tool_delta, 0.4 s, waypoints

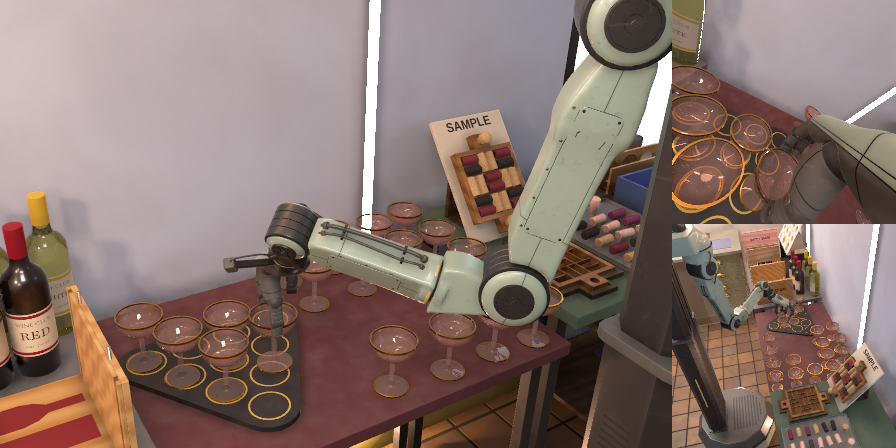R -101 752 1134, 0 100 0, -20 0 98, 77, tips 20 7 149, 31 104 150, 8 104 150, -13 51 68. Base. Camera 1638, 1 45 89, 100 -2 0

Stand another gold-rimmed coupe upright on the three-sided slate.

R501499502501500500485t501514500i498493500m500494499r500499501
